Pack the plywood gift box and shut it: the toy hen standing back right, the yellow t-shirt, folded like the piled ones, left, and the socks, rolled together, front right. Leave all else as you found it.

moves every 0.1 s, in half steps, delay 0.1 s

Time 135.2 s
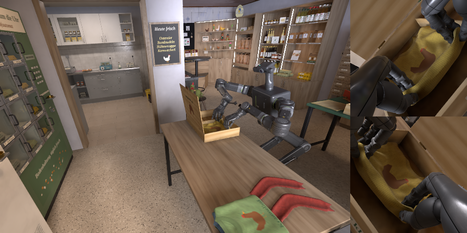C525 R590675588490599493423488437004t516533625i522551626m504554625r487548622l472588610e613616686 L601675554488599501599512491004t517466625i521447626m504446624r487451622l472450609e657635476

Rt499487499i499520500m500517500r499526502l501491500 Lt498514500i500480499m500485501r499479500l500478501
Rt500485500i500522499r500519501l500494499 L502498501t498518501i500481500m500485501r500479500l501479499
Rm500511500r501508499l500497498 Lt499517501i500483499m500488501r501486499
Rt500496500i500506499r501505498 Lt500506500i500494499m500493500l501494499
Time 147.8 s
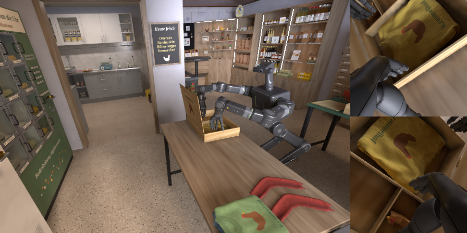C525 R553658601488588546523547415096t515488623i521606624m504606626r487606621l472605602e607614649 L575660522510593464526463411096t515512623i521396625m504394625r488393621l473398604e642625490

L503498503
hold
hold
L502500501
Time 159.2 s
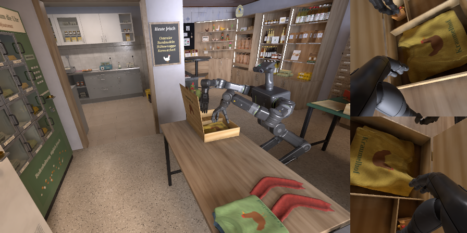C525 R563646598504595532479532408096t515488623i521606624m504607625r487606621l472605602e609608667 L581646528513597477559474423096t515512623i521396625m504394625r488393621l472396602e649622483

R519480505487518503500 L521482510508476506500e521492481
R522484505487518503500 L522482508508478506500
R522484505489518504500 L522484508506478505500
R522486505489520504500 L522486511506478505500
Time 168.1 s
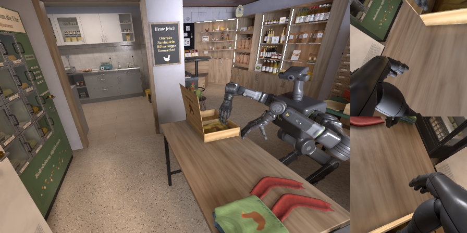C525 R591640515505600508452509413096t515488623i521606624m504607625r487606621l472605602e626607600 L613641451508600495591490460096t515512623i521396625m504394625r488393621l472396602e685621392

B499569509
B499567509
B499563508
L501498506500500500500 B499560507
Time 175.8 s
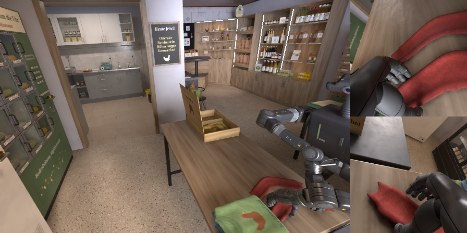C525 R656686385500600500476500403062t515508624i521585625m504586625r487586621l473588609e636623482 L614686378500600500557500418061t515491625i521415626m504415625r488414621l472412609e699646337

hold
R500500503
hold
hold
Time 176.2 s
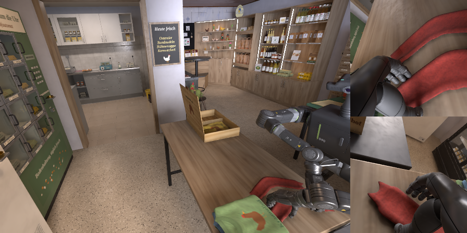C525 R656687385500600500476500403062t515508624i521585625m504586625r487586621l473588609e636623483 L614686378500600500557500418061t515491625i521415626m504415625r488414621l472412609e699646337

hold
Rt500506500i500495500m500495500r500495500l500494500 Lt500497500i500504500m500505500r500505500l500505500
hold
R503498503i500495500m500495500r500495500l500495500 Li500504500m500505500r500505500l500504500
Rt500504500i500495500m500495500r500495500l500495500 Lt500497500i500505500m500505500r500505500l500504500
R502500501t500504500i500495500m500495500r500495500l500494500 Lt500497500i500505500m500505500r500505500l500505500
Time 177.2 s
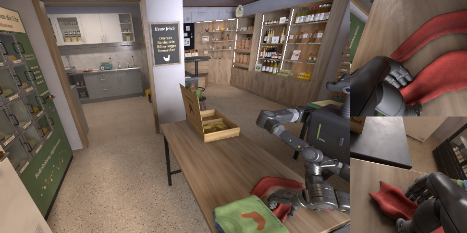C525 R656687385500600500476500403041t515517624i521574625m504574625r488574622l472575609e636624482 L614687378500600500557500418043t515485625i521426626m504427625r488425622l472424609e699646337

Rt500505500i500496500m500495500r500495500l500495500 L502502501t500495500i500506500m500505500r499505500l500505500
R500502503i500496500m500495500r500495500l500495500 L502504501t500494500i500506500m500505500r499505500l500505500
Rt500505500i500496500m500495500r500495500l500495500 Lt500493500i500507500m500505500r500505500l500505500
Rt500506500i500496500m500495500r500495500l500495500 Li500507500m500505500r500505500l500505500
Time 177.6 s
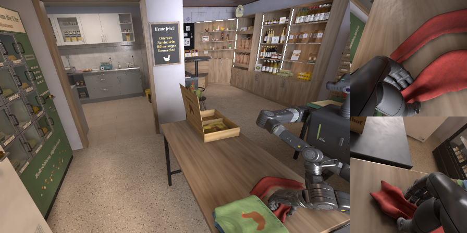C525 R656687385500600500476500403034t515519625i521569625m504568625r488568622l472568609e636624482 L614687378500600500557500418033t515481625i521432626m504433626r487432622l472430609e699647337

Ri500496500m500495500r500495500l500495500 L502502501t500492499i500507499m500505500r500505500l500505500
Rt501507500i500496500m500495500r500495500l500495500 Lt500491499i500508499m500505500r500505500l500505500
Rt501507500i500496500m500495500r500495500l500495500 Lt500492499i500507499m500506499r500505500l500506500
Rt500508500i500496500m500495500r500495500l500495500 Li500505500m500506500r500505500l501506500
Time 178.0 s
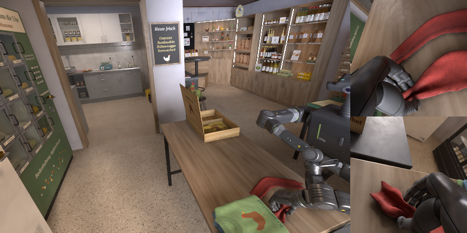C525 R656687385500600500476500403026t515522625i521564625m504562625r488562622l472562609e636624482 L614687378500600500557500418020t515475625i521441625m504439626r487438622l472436609e699647337

Rt500509499i500495500m500495500r500495500l500495500 Lt500493500i500504500m500505500r500505500l501506500
R502500501t500509499i500495500m500495500r500495500l500495500 Li500504500m500505500r500505500l500506500
Rt500509499i500495500m500495500r500495500l500495500 Lt500493500i500505500m500505500r500505500l500505500
Rt500507500i500495500m500494500r500495500l501495500 Lt500491499i500505500m500505500r500505500l500505500
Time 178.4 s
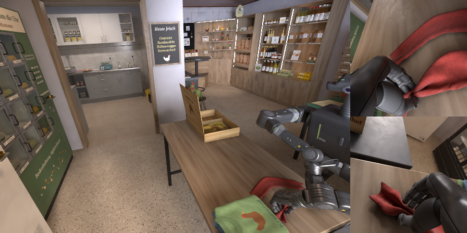C525 R656687385500600500476500403012t514529625i521559625m504556626r487556622l472556609e636624482 L614687378500600500557500418010t515471625i521446625m504446625r487444622l472444609e699646337

R500502503t500506500i500495500m500494500r500495500l501495500 Lt500491499i500505499m500505500r500505500l500506500
Rt501507500i500495500m500494500r500494500l501495500 Lt500490499i500506499m500506500r500505500
Rt501508500i500495500m500495500r500495500l500497500 Lt500490499r500505500
R499502502t500509499i500494499 Lt500489497m500503498
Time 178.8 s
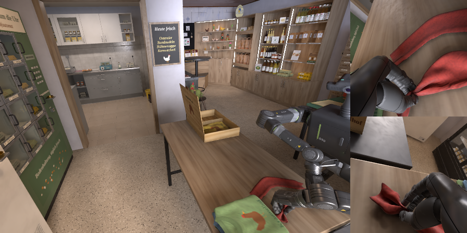C525 R656687385500600500476500403003t515533626i521553626m504550626r487550622l473550609e636623482 L614687378500600500557500418003t515468626i521449626m504450627r487450622l472450610e699646337

Rt500511499i500494499 Lt501479493i499510496m500505496
R499502502t501512497m501497498 L502502501t502471489i498514494m501508495
Rt502521493i499491497m501494497 Lt503470489i498515494m501509496
Rt503529489i498487495m501492495
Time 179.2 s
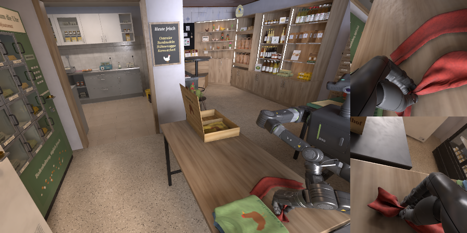C525 R656687385500600500476500403000t515534627i521550626m504549627r487548622l472549609e636623482 L614687378500600500557500418001t515466626i522449626m504450626r487453622l472451609e699646337

Rt503532487i498486494m501491495
Lt502471488i493511495
R500500503
hold
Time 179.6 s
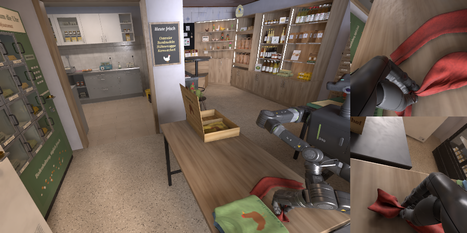C525 R656687385500600500476500403000t514535626i520550626m505550627r487548622l472549609e636623482 L614687378500600500557500418000t514466626i524452625m504451626r487453622l472451609e699646337

R502502501 L502502501i496513494
hold
hold
L502504501i494509496
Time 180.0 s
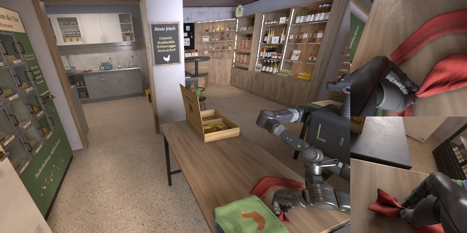C525 R656687385500600500476500403000t514535626i520550626m505550627r487548622l472549609e636623482 L614687378500600500557500418000t514466626i525454624m504451626r487453622l472451609e699647337

hold
Li495510495
L502502501i498513494
hold
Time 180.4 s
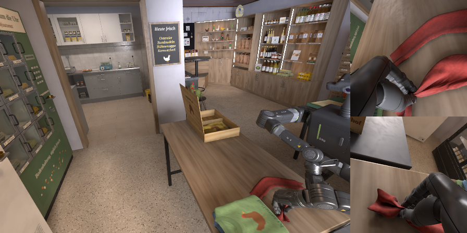C525 R656687385500600500476500403000t514535626i520550626m505550627r487548622l472549609e636623482 L614687378500600500557500418000t511467625i519452625m504451626r487453622l472451609e699647337

hold
hold
hold
hold
hold
hold
L502504501
hold
hold
L502502501
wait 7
R502490504 L500490503
R501476506 L500476503
R499460507 L499460507
R500454513500498500500 L498452512
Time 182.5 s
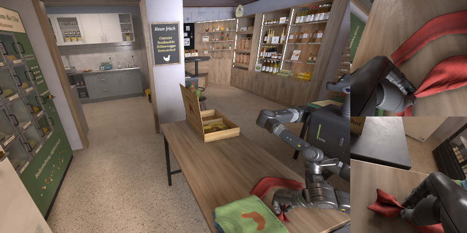C525 R655684385500600500475500403000t514535626i520550626m505550627r487548622l472549609e636621483 L613684378500600500557500418000t511467625i519452625m504450627r487453622l472451609e698645337

R499456517 L496454517
R495462522 L494462523
R490468531 L489468532500498500500
R489472541e494480539 L487470541
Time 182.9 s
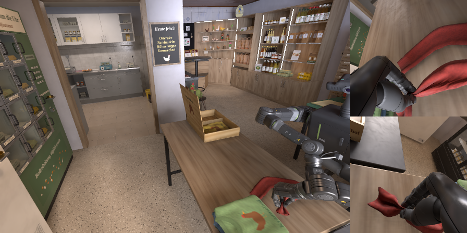C525 R654676388500600500476500403000t514535626i520550626m505550627r487548622l472549609e635618488 L612676381500600500557500418000t511467625i519452625m504450627r487453622l472451609e695642338

R486476548e493482546 L486476548
R486480551 L485482552
R485488552 L483490551
R486494548 L483494548
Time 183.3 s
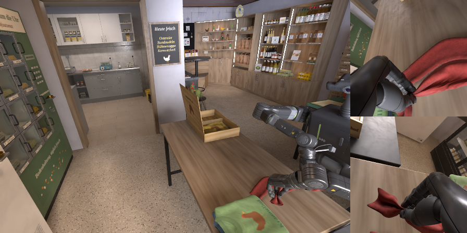C525 R651672397500600500476500403000t514535626i520550626m505550627r487548622l472549609e634615498 L609672390500600500558500418000t511467625i519452625m504450627r487453622l472451609e690640343

R487500547 L484498547e474492525
R487502547 L484500547
R486504548 L486502548
R486504548 L486506548
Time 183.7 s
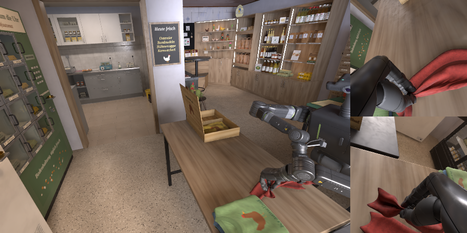C525 R648672407500600500476500403000t514535626i520550626m505550627r487548622l472549609e633616508 L606672400500600500558500418000t511467625i519452625m504450627r487453622l472451609e685639347

R489506541 L488506539
R493504530 L491504529
R497502516 L497502516
L501500506
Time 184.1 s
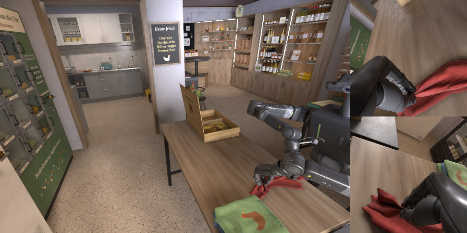C525 R646673414500600500476500403000t514535626i520550626m505550627r487548622l472549609e633617514 L603674407500600500558500418000t511467625i519452625m504450627r487453622l472451609e682640351

hold
hold
hold
hold
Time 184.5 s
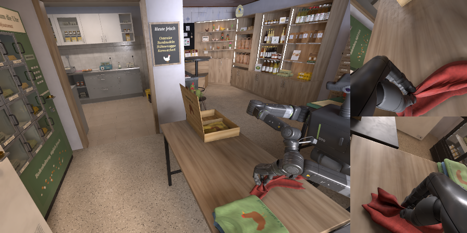C525 R646674414500600500476500403000t514535626i520550626m505550627r487548622l472549609e633617514 L603674407500600500558500418000t511467625i519452625m504450627r487453622l472451609e682640351

hold
R503506500 L502506501
R503516500e499502494 L502514501
R502526501e498510496 L502524501
R500528500500502500500 L502528501
R502532501 L502532501499502502500
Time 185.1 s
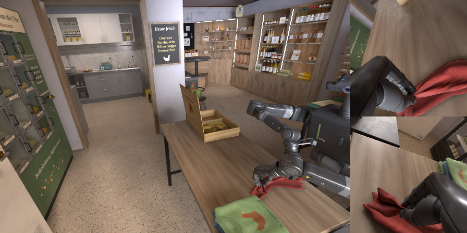C525 R646677414500600500476500403000t514535626i520550626m505550627r487548622l472549609e632619513 L603677407500600500558500418000t511467625i519452625m504450627r487453622l472451609e683642351

R503532500 L503532500
R502526501 L503524500
R503518500 L502518501
R502508501 L502508501
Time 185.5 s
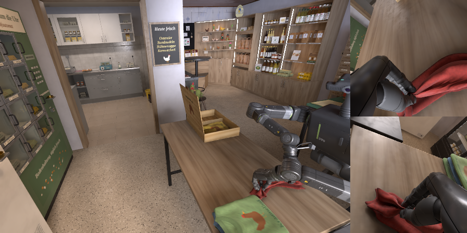C525 R646683414500600500476500403000t514535626i520550626m505550627r487548622l472549609e632622513 L603683407500600500557500418000t511467625i519452625m504450627r487453622l472451609e683645351

hold
hold
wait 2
Rt503530488i500486494 Lt506471489
Rt502517494i501497499m499501498r499509501l497508502 Lt505483494i501501499m500498498r499491502l497492502
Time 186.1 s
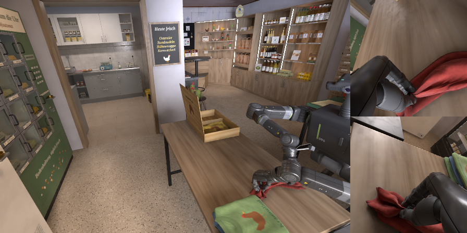C525 R646684414500600500476500403000t514535626i520550626m505550627r487548622l472549609e632623513 L603684407500600500557500418000t511467625i519452625m504450627r487453622l472451609e683646351

Rt501492499i501518502m499516500r499524502l497524503 Lt504507499i503480502m499484500r498476502l497478503
Rt500474499i500531501m499531500r500530500l501532501 L502496501t504524499i502465501m500469500r499465500l500469501
Rt500468499i500531498m500528499r500528499l502525499 Lt503529499i501468499m500472499r501475499l502474499
Rt500478499i500519498m501515498r501515498l502513498 Lt501521500i500479499m501484499r502488498l502485498
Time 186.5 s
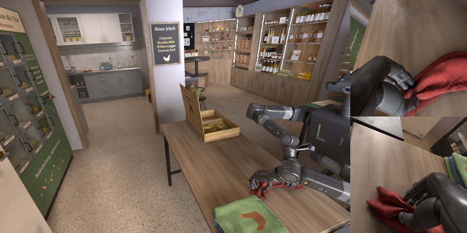C525 R646684414500600500476500403046t515516625i521577627m504577627r487578623l471579611e632623513 L603684407500600500557500418047t515484625i521422626m504423626r486421623l470421612e683645351

Rt500492499i500508498m501508498r501508499l501509498 Lt500508500i500493499m500491499r501493499l502491498
Rr501503499
Ri500501500
Lt500499500m500499500
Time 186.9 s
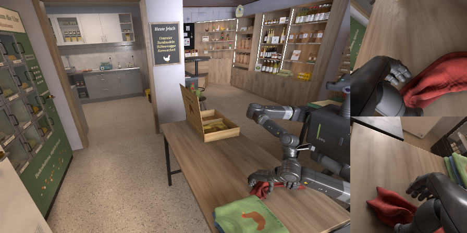C525 R646684414500600500476500403062t515508624i521585625m504585625r488586622l472588609e632623513 L603684407500600500557500418062t515492625i521415625m504415625r487414622l472412610e683645351

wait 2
R502496501
L502496501
hold
R502496501
L502496501
hold
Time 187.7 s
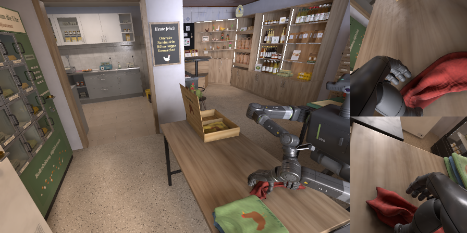C525 R646684414500600500476500403062t515508624i521585625m504585625r488586622l472588609e632622513 L603684407500600500557500418062t515492625i521415625m504415625r487414622l472412610e683645351

R502496501 L502496501
L502496501
hold
R503496500 L502496501
L502496501
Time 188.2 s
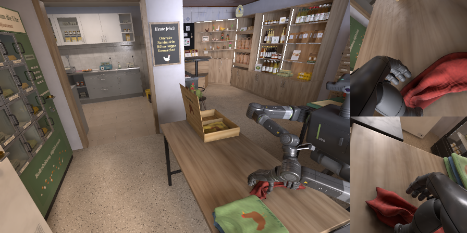C525 R646684414500600500476500403062t515508624i521585625m504585625r488586622l472588609e632622513 L603684407500600500557500418062t515492625i521415625m504415625r487414622l472412610e683645351

L503494500
R502496501
hold
L502496501
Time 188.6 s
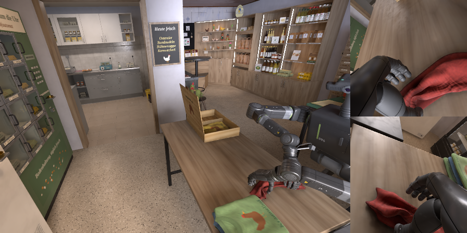C525 R646683414500600500476500403062t515508624i521585625m504585625r488586622l472588609e632622513 L603683407500600500557500418062t515492625i521415625m504415625r487414622l472412610e683645351

hold
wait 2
R502478501 L502476501
R500458503 L503454500501500498500e497474497
R502438504e506462505 L507432498503496500500
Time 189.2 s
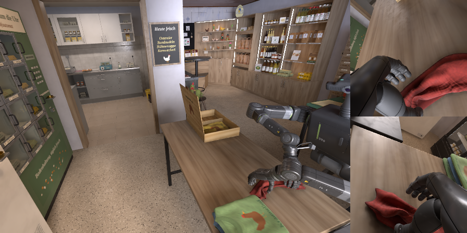C525 R646679414500600500476500403062t515508624i521585625m504585625r488586621l472588609e632620513 L603679407500600500557500418062t515492625i521415625m504415625r487414622l472412610e683643351

R501434508500502500500e508458509 L512428492500492500500
R500430513500510500500 L519428487500484500500
R498438522500520500500 L525434482500478500500
R494442532500526500500 L534440471500472500500
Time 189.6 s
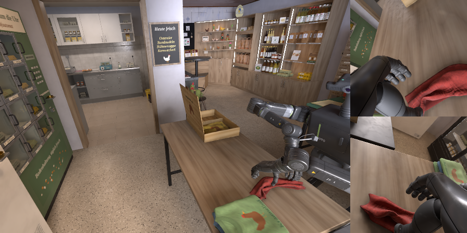C525 R645667416500600500469500405062t515508624i521585625m504585625r488586621l472588609e634612516 L606666404500600501565500424062t515492625i521415625m504415625r487414622l472412610e685636347

R491444542500528500500 L544442463500472500500
R489446554500528500500 L554448454500472500500
R489450563500526500500 L564452449500472500500
R485456574500526500500e523476566 L572460443500472500500e536490470
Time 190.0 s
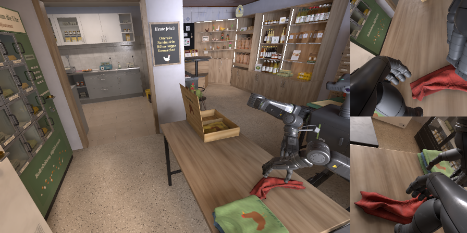C525 R643656426500600500452500412062t515508624i521585625m504585625r488586621l472588609e637606525 L616655396499600500579501438062t515492625i521415625m504415625r487414622l472412610e695631338

R483460580500526500500e528480573 L575466438501472498500e576482449
R487472572500520500500e526488566 L567478444501478498500
R489480556502514501500 L556484455500482500500
R494490532503508500500 L532494477
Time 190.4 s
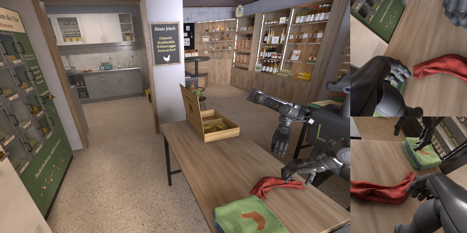C525 R640650440500600499440499420062t515508624i521585625m504585625r488586621l472588609e642603538 L630650385499600501588501452062t515492625i521415625m504415625r487414622l472412610e710629329

R497496513
hold
hold
hold
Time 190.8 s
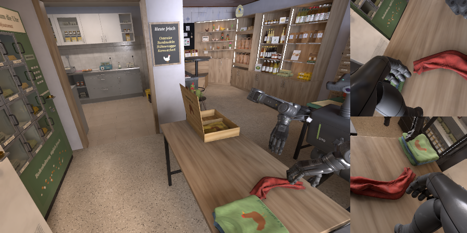C525 R639650441500600500438500421062t515508624i521585625m504585625r488586621l472588609e642603539 L631650383500600501588500453062t515492625i521415625m504415625r487414622l472412610e711629328

hold
hold
hold
R502496501
hold
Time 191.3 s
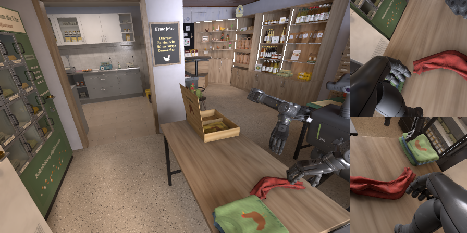C525 R639650441500600500438500421062t515508624i521585625m504585625r488586621l472588609e642603539 L631650383500600500588500453062t515492625i521415625m504415625r487414622l472412610e711629328

hold
hold
L515500520500496500500t500497500i500503500m500503500r501503500l500501500
L529504540500494500500t500492500i500509500m500509500r501508500l500506500
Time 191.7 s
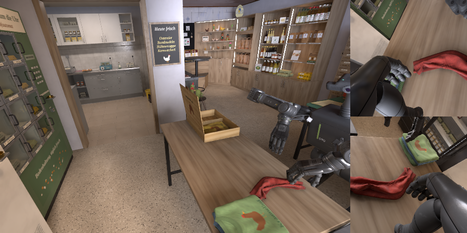C525 R639650441500600500438500421062t515508624i521585625m504585625r488586621l472588609e642603539 L631650384500600501589500454061t515491625i521415625m504415625r487415622l472413610e711629328

L544510560500490500500t500488500i500512500m500512500r500512500l500510499
L550516568500488500500t500489500i500512500m500512500r500512500l500510499
L552524569500486500500t500498500i500501500m500501500r500506500l500507499
L548530564498486499500t500491498i500505499m500502499r500503500l500505500
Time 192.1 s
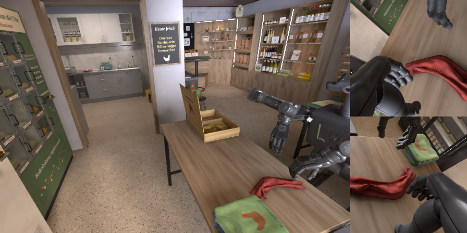C525 R640650441500600500438500421062t515508624i521585625m504585625r488586621l472588609e642603539 L640654397500600500592501461037t515480625i521428625m504427626r488428622l472424609e710629328

L543534557498488499500t500498500i500502500m500502500
L539536551500488500500t500496499i500504499m500503499
L538540542500486500500t501489498i500507499m500505499
L533544535500486500500t500499500i500501500m500501500e485510506
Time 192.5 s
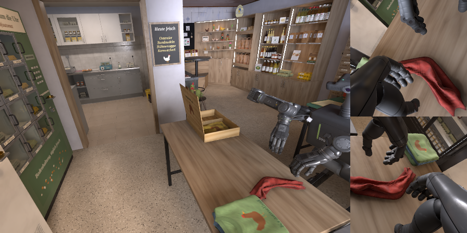C525 R639650441500600500438500421062t515508624i521585625m504585625r488586621l472588609e642603539 L648661407500600500595500469028t515474623i521432624m504430625r487429622l472427609e706631330

L528550529500490500500t500494499i500503500m500502500
L525556523500492500500t499506502i500496501m500499501
L521566518500492500500
L518572515500492500500
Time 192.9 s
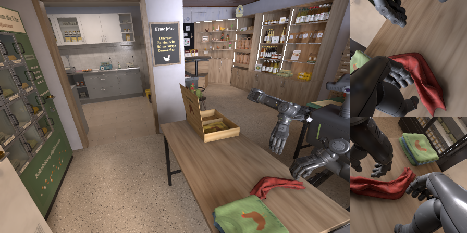C525 R639650441500600500438500421062t515508624i521585625m504585625r488586621l472588609e642603539 L653673412500600500597500476029t515474624i521431625m504430625r487429622l472428609e704635332

L515564510500494500500
L510548506500496500500t500501500
L506524502
L502508501
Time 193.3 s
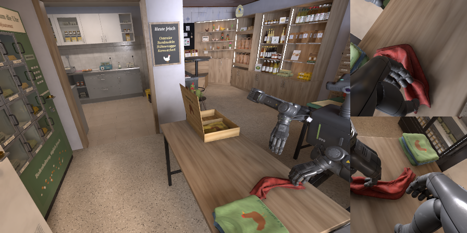C525 R639650441500600500438500421062t515508624i521585625m504585625r488586621l472588609e642603539 L655683413500600500598500479031t515476625i521430625m504430625r487429622l472428609e704642333

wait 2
L502498501
hold
L502502501
L503504500
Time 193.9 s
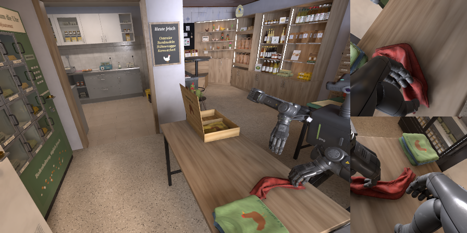C525 R639650441500600500438500421062t515508624i521585625m504585625r488586621l472588609e642603539 L655684413500600500598500479031t515476625i521430625m504430625r487429622l472428609e704642333

L503504500
L503504500
L502504501
L502504501
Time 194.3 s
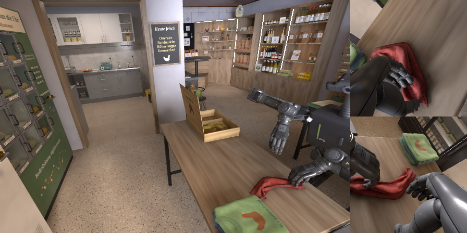C525 R639650441500600500438500421062t515508624i521585625m504585625r488586621l472588609e642603539 L655685413500600500598500479031t515476625i521430625m504430625r487429622l472428609e704643333

L502504501
L502504501
L500504500
hold
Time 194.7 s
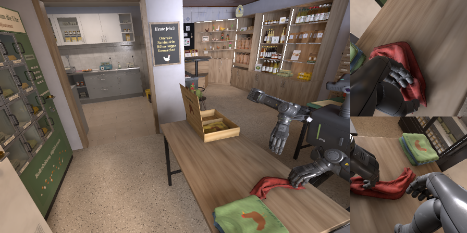C525 R639650441500600500438500421062t515508624i521585625m504585625r488586621l472588609e642603539 L655686413500600500598500479031t515476625i521430625m504430625r487429622l472428609e704643333

L503502500
Lm500499500
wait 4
L499500502t500494500i500505500m500505500r500506500l500505500
L496502502
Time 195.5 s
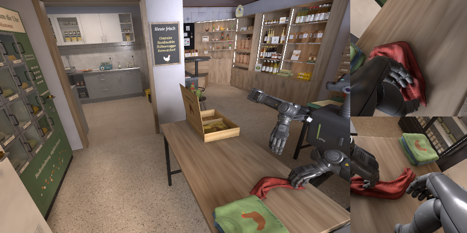C525 R639650441500600500438500421062t515508624i521585625m504585625r488586621l472588609e642603539 L655686413500600500598500479031t515476625i521430625m504430625r487429622l472428609e704644333

L496502502t500494500i500505500m500505500r500506499l500505500
L496502502t500494500i500505500m500505500r500506499l500505500
L496502502i500505500m500505500r500506500l500505500
L496502502t500494500i500505500m500505500l500505500
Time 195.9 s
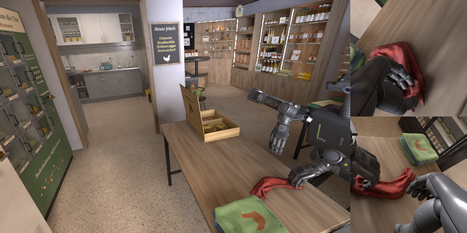C525 R639650441500600500438500421062t515508624i521585625m504585625r488586621l472588609e642603539 L653686413499600500598501479017t515469625i521436625m504437625r487437621l472435609e704644333

L496502502t500494499i500505500m500505500r500505500l500505500
L496502502t500494499i500505500m500505500r500506500l500505500
L496504502t500494500i500505500m500505500l500505500
L496502502i500506500m500505500r500505500l500505500
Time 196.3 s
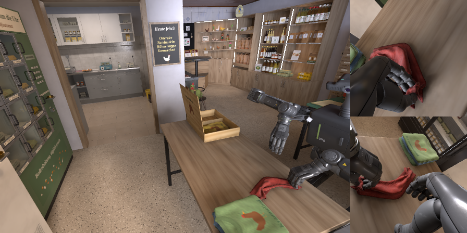C525 R639650441500600500438500421062t515508624i521585625m504585625r488586621l472588609e642603539 L652686414499600500598501479006t515463624i521441626m504442625r487444622l472441609e703644334

L496502502t500495500i500506500m500505500r500506500l501505500
L496504502t501491499i500506500m500505500r500506500l501505500
L495504503t501495499i500507499m500506500r500506500l500505500
L495502503t501495498i500507498m500506499l500505500
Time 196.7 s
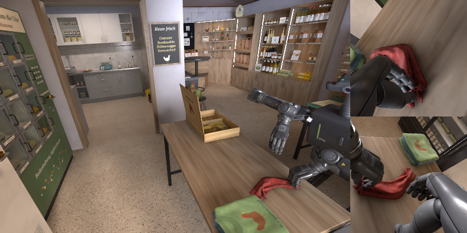C525 R640650441500600500438500421062t515508624i521585625m504585625r488586621l472588609e642603539 L651686414500600500598500479001t514463626i522447626m504447626r487450622l473447609e702644334

Lt501494498i499505498m500504499
L499502502t501483495i499507497m500502498
Lt502474491i498511495m501504497
R503498500 Lt504469488i498515494m501505497
